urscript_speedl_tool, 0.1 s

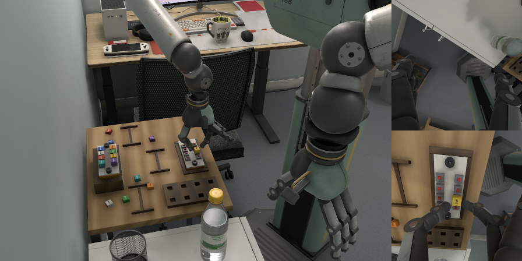R 10 755 930, -1 100 0, 92 0 39, 19, tips 0 -20 145, 23 102 130, 0 17 147, -23 101 131. L 200 535 458, 0 100 0, -65 0 76, 126, tips 0 76 145, 23 -74 147, 0 -74 147, -23 -74 147. Camera 1629, 0 60 80, 100 -1 0

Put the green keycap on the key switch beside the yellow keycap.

speedl(in_tool([-0.047, -0.129, -0.032, -0.01, 0.03, 0.04]), a=5) # right
rq_move(216) # right
set_thumb([0.000, 0.000, 0.000]) # right
set_index([0.000, 0.000, 0.000]) # right
set_middle([0.000, 0.000, 0.000]) # right
set_ring([0.000, 0.012, -0.012]) # right
speedl(in_tool([0.000, 0.000, 0.000, 0.00, 0.00, 0.00]), a=5) # left
rq_move(0) # left
set_thumb([0.000, 0.000, 0.000]) # left
set_index([0.000, 0.000, 0.000]) # left
set_middle([0.000, 0.000, 0.000]) # left
set_ring([0.000, 0.000, 0.000]) # left
